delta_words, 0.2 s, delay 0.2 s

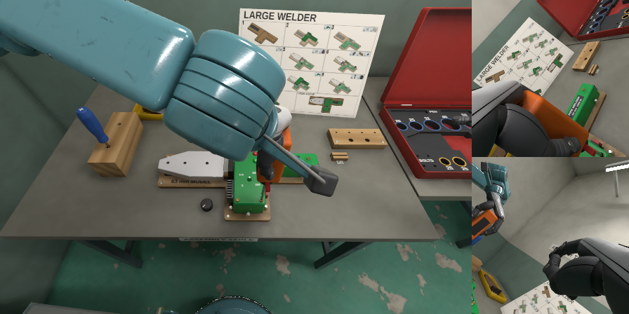R 404 291 246, -68 58 44, -49 -81 31, 0, tips 33 78 95, 29 110 121, 6 40 65. L 52 290 212, 1 100 1, -42 1 -91, 32, tips 31 -22 123, 22 -72 125, 6 -66 124. Base. Head 6 53. Camera 1266, 0 80 60, 100 0 0

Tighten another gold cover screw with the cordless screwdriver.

R away 1t500500500i500501500m500500500 L left 2 up 1 near 1 ccw 10 close 13t487458483i500524493m499515493 B500500500 E501500
